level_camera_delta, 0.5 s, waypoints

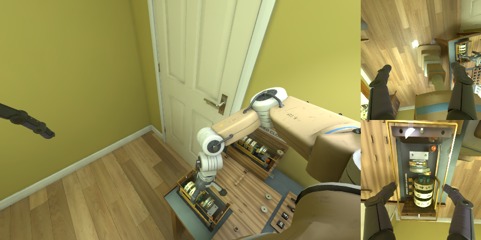R 96 646 278, 0 100 0, -74 0 -67, 99, tips 0 -60 147, 0 55 147. L -331 208 169, 0 100 0, 87 0 50, 126, tips 0 75 146, 0 -74 147. Base. Head -30 40. Camera 738, 0 65 76, 100 0 0

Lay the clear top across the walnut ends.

R500507500500501500485t500512501i500481500 L500500500500500500500 B500500500 E501500
